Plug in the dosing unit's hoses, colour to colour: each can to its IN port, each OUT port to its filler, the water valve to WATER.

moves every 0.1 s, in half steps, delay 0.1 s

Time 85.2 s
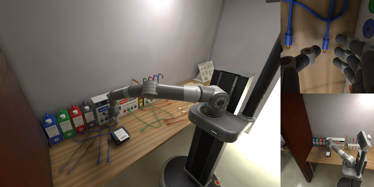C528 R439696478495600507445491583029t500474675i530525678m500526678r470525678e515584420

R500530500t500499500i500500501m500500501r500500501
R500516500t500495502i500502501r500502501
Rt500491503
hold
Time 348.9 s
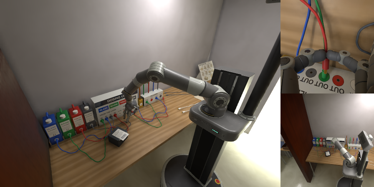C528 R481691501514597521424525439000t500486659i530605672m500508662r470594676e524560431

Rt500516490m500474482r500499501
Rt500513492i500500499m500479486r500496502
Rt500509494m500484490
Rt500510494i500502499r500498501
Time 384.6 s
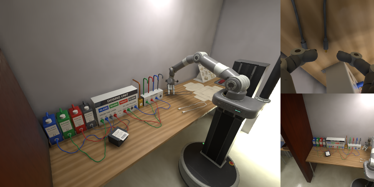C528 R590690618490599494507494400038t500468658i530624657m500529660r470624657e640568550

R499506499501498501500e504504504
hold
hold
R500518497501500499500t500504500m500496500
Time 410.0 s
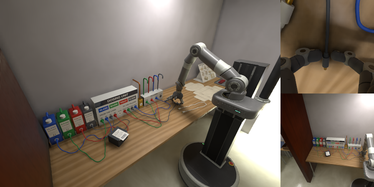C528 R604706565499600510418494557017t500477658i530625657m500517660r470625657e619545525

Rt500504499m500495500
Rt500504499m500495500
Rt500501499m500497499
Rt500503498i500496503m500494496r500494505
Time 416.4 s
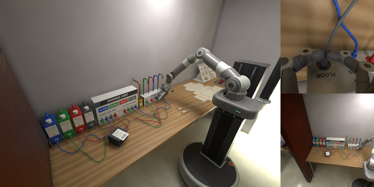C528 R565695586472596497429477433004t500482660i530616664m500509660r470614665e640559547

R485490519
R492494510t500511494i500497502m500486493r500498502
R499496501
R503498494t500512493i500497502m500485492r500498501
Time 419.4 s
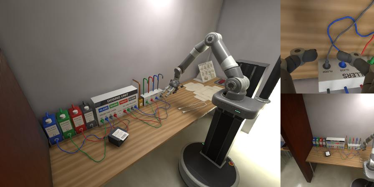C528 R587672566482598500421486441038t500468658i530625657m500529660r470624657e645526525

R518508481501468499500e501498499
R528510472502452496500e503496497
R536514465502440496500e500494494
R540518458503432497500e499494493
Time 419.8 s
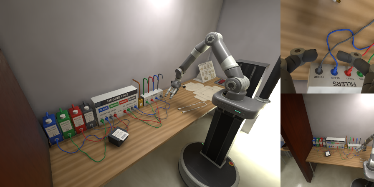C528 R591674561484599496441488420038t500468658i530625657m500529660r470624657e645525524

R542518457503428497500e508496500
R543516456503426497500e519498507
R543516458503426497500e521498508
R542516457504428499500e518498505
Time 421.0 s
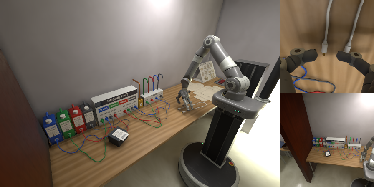C528 R611693541495599490547494412038t500468658i530625657m500529660r470624657e646532532

hold
R500518500501504499500t500505500m500496500
R501538501501508499500m500495500
R499544501500510500500t500505500m500495500
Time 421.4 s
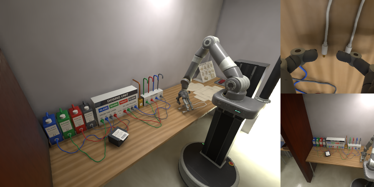C528 R611694541495599491546494411037t500469658i530625657m500529660r470624657e645533532

R499540501500508500500t500504500m500495500
R500534500m500495500
R500528500t500503500m500495500
R501516499t500503500m500495500
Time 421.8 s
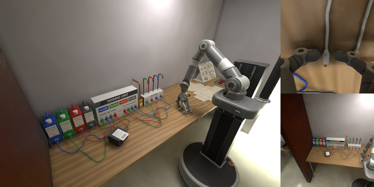C528 R611704541495599491541494409024t500474658i530625657m500522660r470624657e640540536

Rt500504500m500495500
R500500500t500504500m500495500
Rt500504500m500495500
Rt500504499m500495500
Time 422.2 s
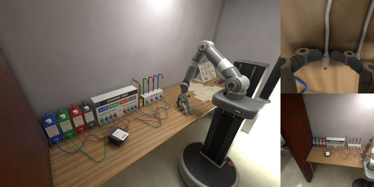C528 R611706541495599491541494409015t500478658i530625657m500516660r470624657e639542537

Rt500504499m500495500
Rt500504500m500495500
Rt500504500m500498500
Rt500501499i500499501m500497498r500499501
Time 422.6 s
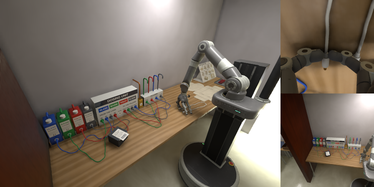C528 R611706541495599491541494409006t500481658i530625657m500511660r470624657e639542537

Rt500504497i500493506m500492495r500496504
Rm500491494r500493506
Rt500506497i500492506m500491496r500492506
Ri500492506r500492506
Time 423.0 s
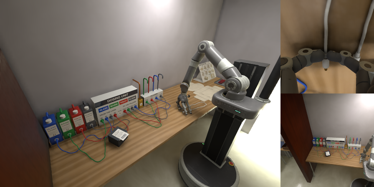C528 R611706541495599491541494409003t500483658i530620661m500509659r470621660e639542537

Ri500492506r500492506
R500496500t500507496i500492505m500490495r500492505
R500476500t500508496i500492505m500488494r500492505
R500454500500502500500i500492505r500492505
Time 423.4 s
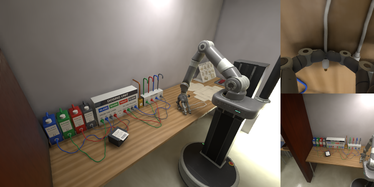C528 R611705541495599491541494409002t500483658i530609668m500508659r470610668e639542536

R500434500t500509496i500492505r500492505
R500422500500504500500i500492505m500488493r500492504
R498412504500508500500t500511494i500493504m500485491r500492504
R498404507499514499500t500512493m500482489r500493504
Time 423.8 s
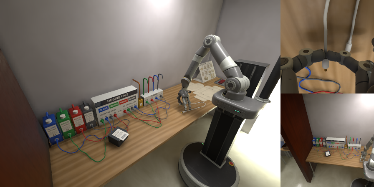C528 R611689542495600492538494408001t500483658i530600674m500508659r470601673e646531530

R498394510497522500500t500514492m500480487
R498390513497528500500t500515491m500478485e538436428
R496386514499528499500t500517490i500499500m500475483e516438410
R494384514500528500500t500518489m500474481r500499500e507444403
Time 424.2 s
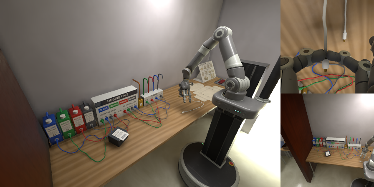C528 R610665544494600492521494402000t500484658i530597676m500508659r470595676e656516516

R494384514499530501500i500499500e508454407
R495386515497530500500i500498501m500473480e513464419
R495388515497530500500e519472429
R495388512497530500500e519476434
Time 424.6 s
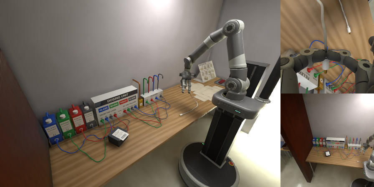C528 R609640547492599494499494400000t500485658i530596676m500508660r470594676e659505496

R498390513500530500500
R498392513500530500500
R498394513499530499500
R498394513499530499500
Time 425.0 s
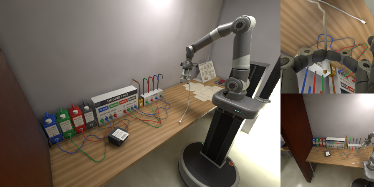C528 R609618550490599496479494402000t500485658i530595677m500508660r470595676e664500482

R497398511499528499500
R498408510499526499500
R500428508499522499500
R500452506500514500500
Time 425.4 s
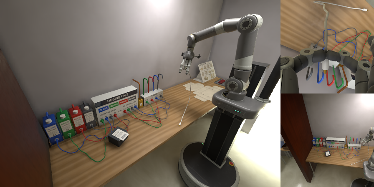C528 R608594552489599498456494410000t500485658i530595677m500508660r470595676e668499475

R498476504500506500500
hold
hold
hold
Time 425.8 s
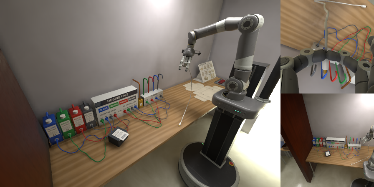C528 R608589553489599498452493412000t500485658i530595677m500508660r470595676e669499474

hold
hold
hold
hold
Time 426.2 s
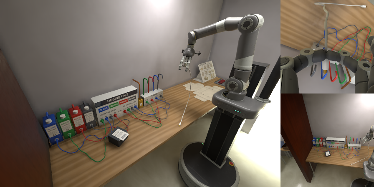C528 R608589553489599498453493412000t500485658i530595677m500508660r470595676e669499474

hold
hold
hold
hold
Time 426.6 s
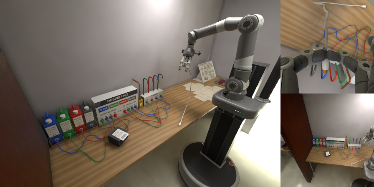C528 R608589553489599498453493412000t500485658i530595677m500508660r470595676e669499474

hold
R484492515500504500500
R462486532500510500500
R438480551500514500500
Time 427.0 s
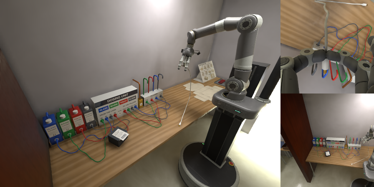C528 R606588555489599499450494413000t500485658i530595677m500508660r470595676e668499475

R423476564500518500500
R416472571500520500500
R413470573500520500500
R416472571501520501500e441542578
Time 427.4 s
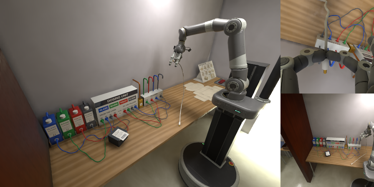C528 R588582569490599499439493421000t500485658i530595677m500508660r470595676e657503489

R423474564501518501500e445544571
R442480549501514501500
R460486533501508501500
R481492515501504501500
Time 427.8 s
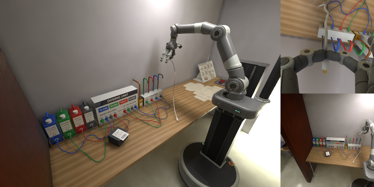C528 R573577582490600501429493429000t500485658i530594677m500508660r470595676e644513504

R496496504
hold
R501500499501500501500
R500500500
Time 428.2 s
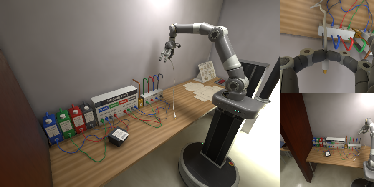C528 R571577583489599501429493430000t500485658i530594677m500508660r470595676e642515507

hold
hold
hold
B505500500
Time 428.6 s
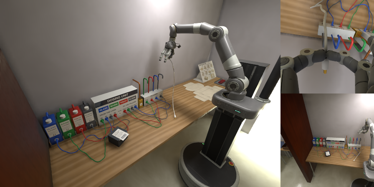C528 R571577584489599501429493430000t500485658i530594677m500508660r470595676e642515506

B516500500
B529500500
B540500501
Rm500473480 B549500501
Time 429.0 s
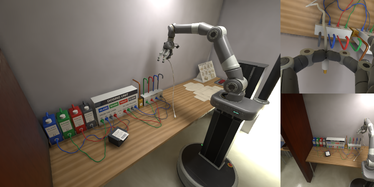C528 R564577578489599501429493430000t500485658i530594677m500508660r470595676e637515502

Rt500514492i500498501m500478485r500497501 B556500501
Rt500511494i500496501m500483489r500495502 B560500501
Rt500509495i500497501m500486491r500497501 B561500501
Ri500499500r500500501 B560500501
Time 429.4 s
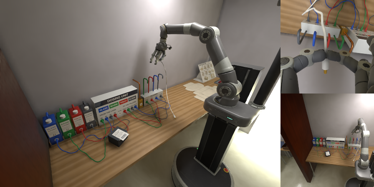C528 R543577563489599501429493430000t500485658i530592678m500508661r470592677e617515488

Ri500502499r500502499 B555500500
B547500500
B537500500
B526500501
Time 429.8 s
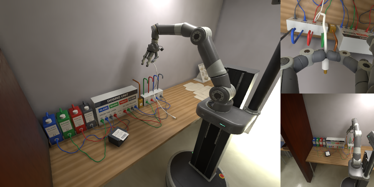C528 R526577550489599502429493430000t500485658i530593677m500508661r470592677e597515473

B513500501
hold
Ri500501499r500501500
hold
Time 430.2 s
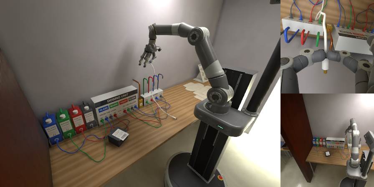C528 R520577546489599502429493430000t500485658i530593677m500508661r470593677e591515469

hold
hold
hold
hold
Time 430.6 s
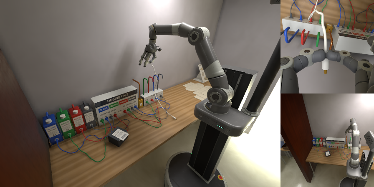C528 R520577546489599501429493430000t500485658i530594676m500508661r470594676e592515469

hold
hold
hold
hold
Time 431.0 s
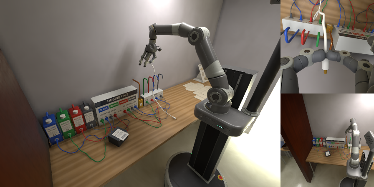C528 R521577546489599501429493430000t500485658i530594676m500508661r470594676e592515469

hold
hold
hold
hold
